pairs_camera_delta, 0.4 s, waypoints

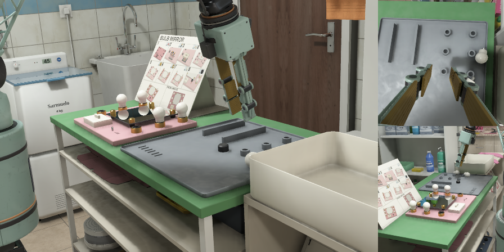R 134 -47 1207, 26 82 50, 51 33 -80, 46. Base. Camera 430, -7 -96 -27

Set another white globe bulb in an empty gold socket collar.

position x=+80 y=+26 z=-83 rotation rx=+2.6 ry=+2.4 rz=-9.2 | base forward=+0 left=+0 turn_left=+0.0
